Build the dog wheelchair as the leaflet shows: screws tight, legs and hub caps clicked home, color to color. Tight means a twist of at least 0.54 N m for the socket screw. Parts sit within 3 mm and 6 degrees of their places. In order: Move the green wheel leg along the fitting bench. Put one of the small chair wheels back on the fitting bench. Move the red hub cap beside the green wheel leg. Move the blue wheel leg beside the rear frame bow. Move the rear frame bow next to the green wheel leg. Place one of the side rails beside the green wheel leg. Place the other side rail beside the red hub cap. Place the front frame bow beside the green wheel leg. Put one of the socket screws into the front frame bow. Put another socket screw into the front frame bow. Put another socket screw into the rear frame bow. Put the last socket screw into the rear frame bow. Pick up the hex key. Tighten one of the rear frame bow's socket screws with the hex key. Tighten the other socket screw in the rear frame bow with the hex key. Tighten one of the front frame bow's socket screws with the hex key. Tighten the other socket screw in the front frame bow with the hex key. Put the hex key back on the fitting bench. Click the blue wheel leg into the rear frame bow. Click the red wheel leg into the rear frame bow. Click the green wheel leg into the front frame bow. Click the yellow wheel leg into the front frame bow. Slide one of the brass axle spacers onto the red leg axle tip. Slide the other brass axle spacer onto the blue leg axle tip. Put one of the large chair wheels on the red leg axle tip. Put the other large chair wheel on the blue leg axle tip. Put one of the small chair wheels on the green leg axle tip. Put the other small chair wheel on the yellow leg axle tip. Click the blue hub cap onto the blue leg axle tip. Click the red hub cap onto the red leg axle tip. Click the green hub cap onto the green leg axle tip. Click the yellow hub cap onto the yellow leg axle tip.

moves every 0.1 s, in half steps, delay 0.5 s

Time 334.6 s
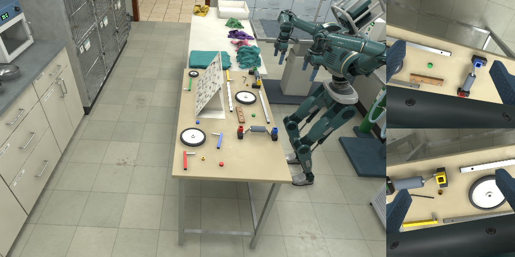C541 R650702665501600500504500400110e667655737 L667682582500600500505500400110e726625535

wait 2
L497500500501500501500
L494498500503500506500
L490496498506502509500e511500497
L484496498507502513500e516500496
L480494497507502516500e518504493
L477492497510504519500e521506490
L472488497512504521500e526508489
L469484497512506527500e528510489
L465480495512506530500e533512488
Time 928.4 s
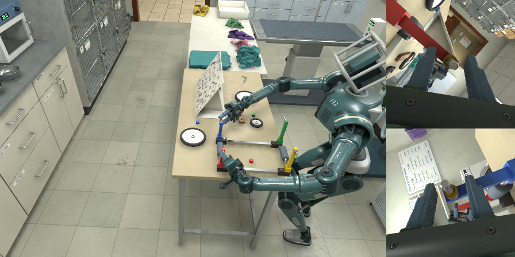C541 R549729534428513432519598499038e649714612 L547730464465522591451413502038e637697409

R560524579561482502500 L477474528442510503500e466456528
R561526586568482504503 L471502528432510505500
R561528589568482507500 L469512525429510508500
R560526587566482508500 L469514522428510509503
R560524587568480509500 L469512522426510510500
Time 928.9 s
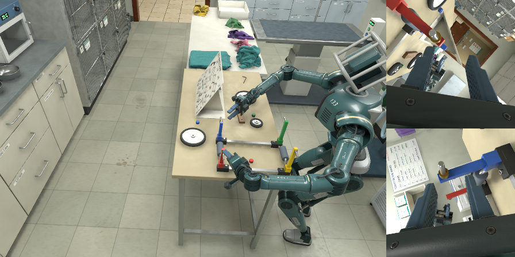C541 R564731550433531433517595527041e657697630 L546716460468543584453415525042e640692407

R557520587565482512503 L470508521431510512500
R540516564548488509500 L479504512450508509500
R522508537528492506500 L489502506472504505500
R512506521517494503500e510486499 L491504503482502504500
R514506520516496502500e513500510 L491502506484504504500
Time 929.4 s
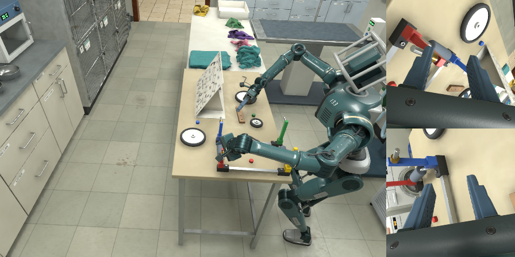C541 R579737571439560449503567574042e668667635 L539719466471582548462444573045e627679420

R512504521517496503500e514504514 L493500507484504504500
R511502520515496504500e515504516 L493500504484502504500
R512504521514496506500e514506517 L493502504484502504500
R512504521514496506500e517510520 L491502506483502503500
R519508529520494506500e526524533 L490506507477504505500
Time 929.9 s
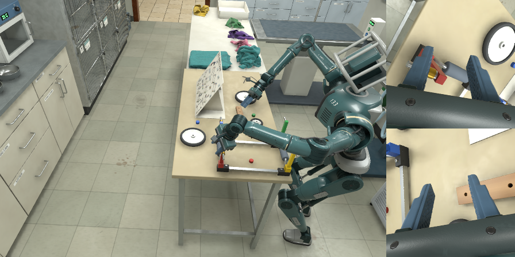C541 R587740583439570462493543590045e672656632 L535719469467592522470467590045e623674428

R532510550535490510500e546546556 L483522511466506508500
R537510561542488515500e557556562 L479536515460506511500
R530508551535490513500e549548547 L484546513469504508500
R521506533525492509500e534532529 L489544506484502504500
R508502514 L494522500
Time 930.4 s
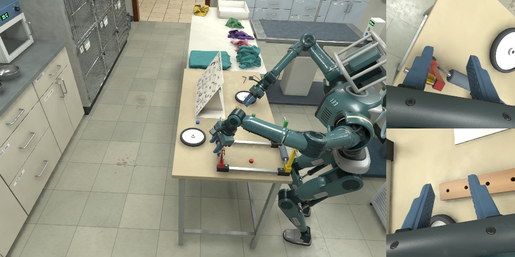C541 R591741588437571469487529595045e677659638 L533720470464593509472481594045e620671433

L500506500499500501500
hold
hold
B501499497
B504496485
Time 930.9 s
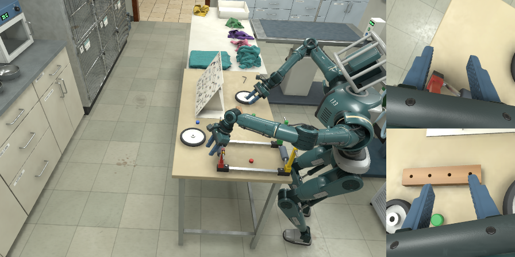C541 R598743599432571483478501597045e688669649 L529729472459591489476501597045e616672440

B508492467
B511488451
B513485441
R501500501 B514485441
B513487447
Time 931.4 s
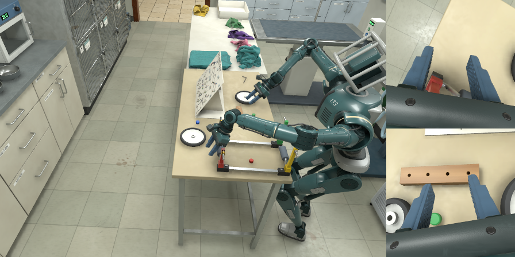C541 R599743602432571485480501598045e690669650 L528729475459591490478501598045e614671442

B509490461
B505495479
hold
hold
hold
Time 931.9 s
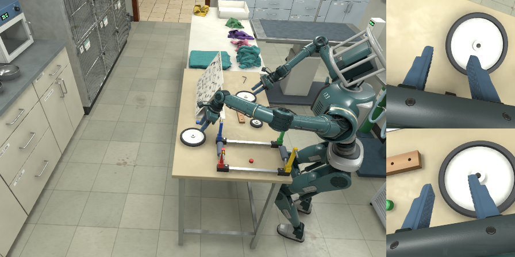C541 R613743632430571498500502600045e712669661 L518729523458591498498501600045e596671473

hold
hold
hold
L500504500
L500520500
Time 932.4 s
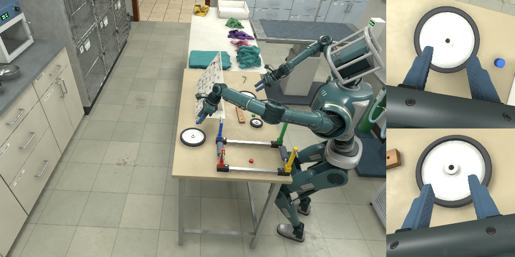C541 R616743637430571501503502600045e716669662 L518729531458591500501501600045e594671478

R499498499e504508504 L501540499
L500546497
L500542497
R500500500 L501524499
hold
L500500500
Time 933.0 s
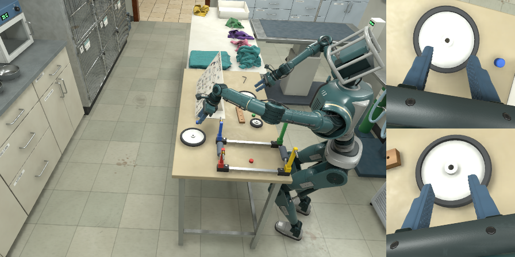C541 R616743637430571501503502600045e716670663 L518732531458591500501501600045e593673478

hold
R497502500 L497504500
R487514498e490518504 L492516500
R475526500e477536505 L484534501
R463538502e470546507 L477548503
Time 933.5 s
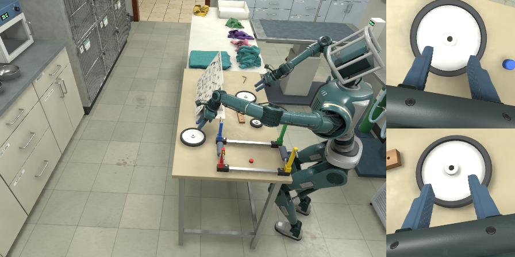C541 R616743637430571501503502600045e716670663 L518739531458591500501501600045e593675478

R459540504e463542502 L476554501
R465536501 L479546501
R472528500 L483536500
R476524501 L486530500
R476524501 L486530500
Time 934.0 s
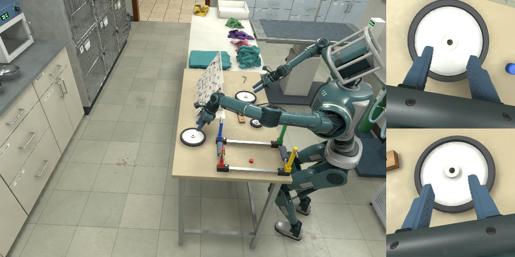C541 R611748637430572501503502600045e712676664 L515746531458591499502501600045e592679481

R477522500 L486528500
R480518500 L489526500
R489510500501500501500 L493514501
hold
hold
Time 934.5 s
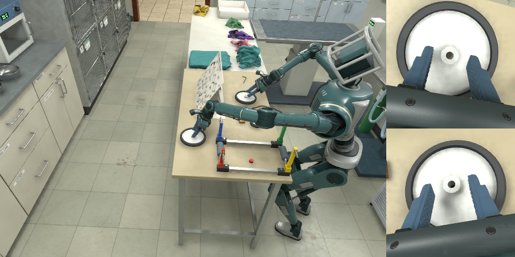C541 R603756638430572501503502600045e703683663 L510756531458591500502501600045e590685486

R501500501500500500460 L500500500500500500460
R499500501500500500460 L500500500500500500460
R499500501500500500460 L500500500500500500460
R500500500500500500464
hold
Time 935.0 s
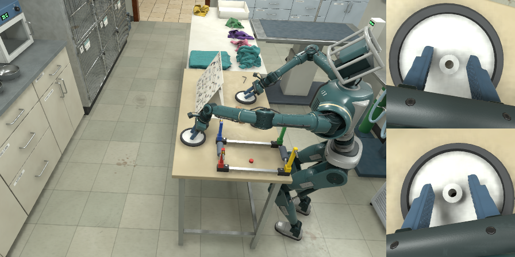C541 R600759637430571501503501600045e701685662 L509759531457591500502501600045e590688488

hold
hold
hold
R500482500 L500476500
R500462500e507470499 L500450500
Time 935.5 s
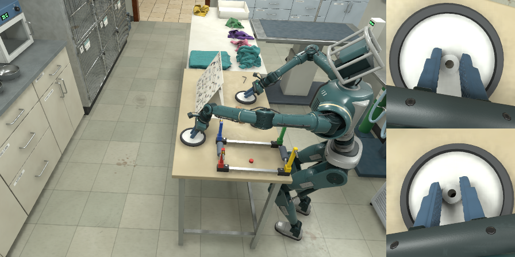C541 R600759638430571501503501600024e701685662 L508759531457591500502501600024e590688488

R503442500494500500500e511460497 L504422501501500499500
R507436499489500500500e525470503 L508406503503500497500
R513436502475502500500e537474506 L510388504506500497500
R517444503460502499500e545484509 L511374506507500496500
R518464504450504501500 L514368506507500496500
R518482504445508503500 L515370510507502496500
R521496505443510502500 L524390513514502492500
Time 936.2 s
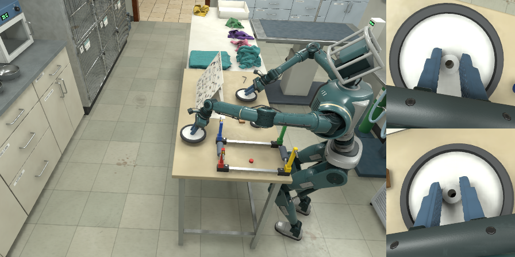C541 R601750638430571499503504600024e704678662 L509748531458591500501501600024e591681486

R523496506443512502500 L536412520524500485500
R523494506445512503500 L558448528539500476500
R521492507443516505500 L574478536551500470500e508508436
R520494509443518505500 L583494542560502464500e508524425
R520492512448520506500 L586494545561502463500
